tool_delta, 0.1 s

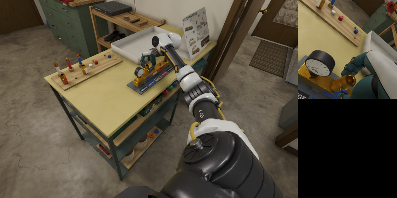R 24 492 708, -4 100 3, -77 -5 64, 32, tips 14 23 124, 24 68 125, 7 71 125, -10 43 56, -22 42 51. Base. Head -50 44. Camera 606, 4 73 68, 100 -6 0

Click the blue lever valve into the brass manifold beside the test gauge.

R501498514501500500485t502525492i498488497m500486495r500500500l501500500 B500500500 E500500
